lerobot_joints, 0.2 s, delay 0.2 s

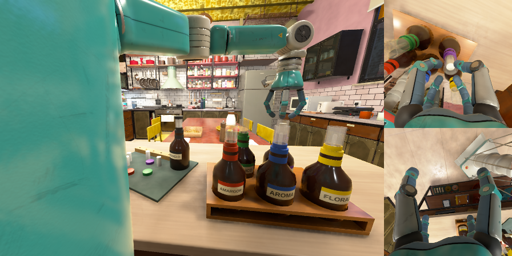R joints 81 87 -49 133 116 -99 -22, 307 -298 304, 0 0 -100, 0 100 0, 126, tips 0 -73 123, 72 0 123, 0 72 123, -72 0 123. L joints 96 50 -83 62 -76 91 58, 586 283 255, 0 0 -100, 89 45 0, 33, tips 0 23 123, 23 0 123, 0 -23 123, -23 0 123. Torso joints 447. Base. Head 59 12. Camera 125 79 295, 51 84 -20, 86 -52 0
{"right_j1.pos": 80.5, "right_j2.pos": 86.9, "right_j3.pos": -48.8, "right_j4.pos": 132.7, "right_j5.pos": 116.4, "right_j6.pos": -98.9, "right_j7.pos": -21.5, "right_grip.pos": 100, "right_thumb_x.pos": 0.0, "right_thumb_y.pos": -72.6, "right_thumb_z.pos": 123.2, "right_index_x.pos": 72.4, "right_index_y.pos": 0.0, "right_index_z.pos": 123.3, "right_middle_x.pos": 0.0, "right_middle_y.pos": 72.4, "right_middle_z.pos": 123.3, "right_ring_x.pos": -72.4, "right_ring_y.pos": 0.0, "right_ring_z.pos": 123.3, "left_j1.pos": 96.1, "left_j2.pos": 50.4, "left_j3.pos": -83.2, "left_j4.pos": 62.0, "left_j5.pos": -76.2, "left_j6.pos": 91.4, "left_j7.pos": 57.7, "left_grip.pos": 26, "left_thumb_x.pos": 0.0, "left_thumb_y.pos": 23.5, "left_thumb_z.pos": 122.9, "left_index_x.pos": 23.3, "left_index_y.pos": 0.0, "left_index_z.pos": 122.9, "left_middle_x.pos": 0.0, "left_middle_y.pos": -23.2, "left_middle_z.pos": 122.7, "left_ring_x.pos": -23.3, "left_ring_y.pos": 0.0, "left_ring_z.pos": 122.8, "t1.pos": 447.3, "forward.pos": 0.0, "left.pos": 0.0, "turn_left.pos": 0.0, "pan.pos": 58.9, "tilt.pos": 11.6}

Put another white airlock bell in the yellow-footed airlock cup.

{"right_j1.pos": 80.5, "right_j2.pos": 86.9, "right_j3.pos": -48.8, "right_j4.pos": 132.7, "right_j5.pos": 116.4, "right_j6.pos": -99.0, "right_j7.pos": -21.5, "right_grip.pos": 100, "right_thumb_x.pos": 0.0, "right_thumb_y.pos": -72.5, "right_thumb_z.pos": 123.2, "right_index_x.pos": 72.3, "right_index_y.pos": 0.0, "right_index_z.pos": 123.3, "right_middle_x.pos": 0.0, "right_middle_y.pos": 72.3, "right_middle_z.pos": 123.3, "right_ring_x.pos": -72.3, "right_ring_y.pos": 0.0, "right_ring_z.pos": 123.3, "left_j1.pos": 96.1, "left_j2.pos": 65.6, "left_j3.pos": -83.9, "left_j4.pos": 79.1, "left_j5.pos": -74.4, "left_j6.pos": 90.9, "left_j7.pos": 57.4, "left_grip.pos": 27, "left_thumb_x.pos": 0.0, "left_thumb_y.pos": 24.1, "left_thumb_z.pos": 122.9, "left_index_x.pos": 23.3, "left_index_y.pos": 0.0, "left_index_z.pos": 122.9, "left_middle_x.pos": 0.0, "left_middle_y.pos": -23.6, "left_middle_z.pos": 122.8, "left_ring_x.pos": -23.6, "left_ring_y.pos": 0.0, "left_ring_z.pos": 122.8, "t1.pos": 447.2, "forward.pos": 0.0, "left.pos": 0.0, "turn_left.pos": 0.0, "pan.pos": 58.9, "tilt.pos": 11.6}
